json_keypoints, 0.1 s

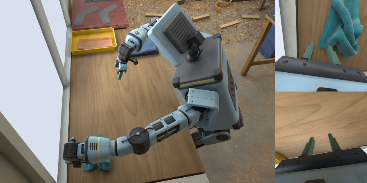R 566 -38 163, 23 11 -97, -41 91 1, 44. L 602 554 69, 2 -18 -98, -95 -30 3, 41. Base. Camera 203 964 1198, 15 -64 -75, -97 -23 0
{"right": {"points": [537.7, -52.1, 278.4, 578.9, -67.7, 162.3, 552.5, -9.3, 162.8]}, "left": {"points": [599.1, 576.1, 186.5, 572.7, 544.7, 69.6, 631.2, 563.2, 67.6]}, "base": [0.0, 0.0, 0.000]}

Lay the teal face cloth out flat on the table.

{"right": {"points": [537.8, -52.3, 278.3, 578.9, -67.8, 162.2, 552.5, -9.4, 162.7]}, "left": {"points": [602.7, 578.4, 167.6, 576.2, 547.5, 50.6, 634.6, 566.1, 48.6]}, "base": [0.1, 0.0, 0.000]}
